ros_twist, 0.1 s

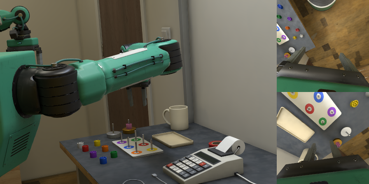R 766 -264 931, 16 0 -99, 0 100 0, 44. L 616 130 1101, 0 0 -100, 0 100 0, 110. Camera -977 -745 1278, 95 26 -17, 25 -97 -8

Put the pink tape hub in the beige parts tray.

right_twist: {linear: {x: 0.188, y: 0.146, z: -0.059}, angular: {x: 0.00, y: -0.13, z: -0.04}}
right_gripper: {position: 0.044}
left_twist: {linear: {x: 0.000, y: 0.000, z: 0.000}, angular: {x: 0.00, y: 0.00, z: 0.00}}
left_gripper: {position: 0.110}
